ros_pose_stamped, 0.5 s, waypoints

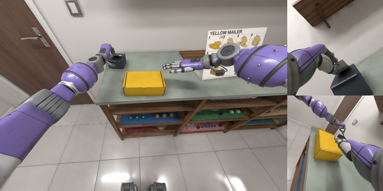R 580 -195 966, 11 23 -97, 44 86 25, 29, tips 55 104 75, 27 143 97, 4 153 102, -18 145 97. L 818 217 989, 76 -7 -64, -64 5 -77, 0, tips 15 -42 123, 23 -53 125, 6 -54 125, -10 -42 56. Base. Head 0 50. Camera 161 0 1316, 64 0 -77, 0 -100 0
right_pose: {position: {x: 0.5804, y: -0.1949, z: 0.9663}, orientation: {x: 0.231, y: 0.965, z: 0.125, w: 0.029}}
right_gripper: {position: 0.0292}
right_thumb: {thumb_x: 0.0555, thumb_y: 0.1039, thumb_z: 0.0746}
right_index: {index_x: 0.0268, index_y: 0.1432, index_z: 0.0972}
right_middle: {middle_x: 0.0042, middle_y: 0.1530, middle_z: 0.1022}
right_ring: {ring_x: -0.0180, ring_y: 0.1452, ring_z: 0.0971}
left_pose: {position: {x: 0.8185, y: 0.2168, z: 0.9892}, orientation: {x: -0.613, y: 0.667, z: -0.312, w: 0.286}}
left_gripper: {position: 0.0000}
left_thumb: {thumb_x: 0.0152, thumb_y: -0.0419, thumb_z: 0.1234}
left_index: {index_x: 0.0233, index_y: -0.0530, index_z: 0.1248}
left_middle: {middle_x: 0.0058, middle_y: -0.0536, middle_z: 0.1247}
left_ring: {ring_x: -0.0101, ring_y: -0.0424, ring_z: 0.0563}
base: {forward: 0.0000, left: 0.0000, turn_left: 0.000}
head: {pan: 0.000, tilt: 0.874}

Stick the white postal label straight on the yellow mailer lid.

right_pose: {position: {x: 0.5804, y: -0.1951, z: 0.9661}, orientation: {x: 0.231, y: 0.965, z: 0.125, w: 0.029}}
right_gripper: {position: 0.0295}
right_thumb: {thumb_x: 0.0553, thumb_y: 0.1039, thumb_z: 0.0747}
right_index: {index_x: 0.0269, index_y: 0.1432, index_z: 0.0971}
right_middle: {middle_x: 0.0042, middle_y: 0.1531, middle_z: 0.1021}
right_ring: {ring_x: -0.0181, ring_y: 0.1453, ring_z: 0.0969}
left_pose: {position: {x: 0.8266, y: 0.2167, z: 1.0474}, orientation: {x: -0.615, y: 0.668, z: -0.309, w: 0.283}}
left_thumb: {thumb_x: 0.0163, thumb_y: -0.0498, thumb_z: 0.1206}
left_index: {index_x: 0.0221, index_y: -0.0475, index_z: 0.1227}
left_middle: {middle_x: 0.0056, middle_y: -0.0495, middle_z: 0.1227}
left_ring: {ring_x: -0.0101, ring_y: -0.0424, ring_z: 0.0562}
base: {forward: 0.0001, left: 0.0000, turn_left: 0.000}
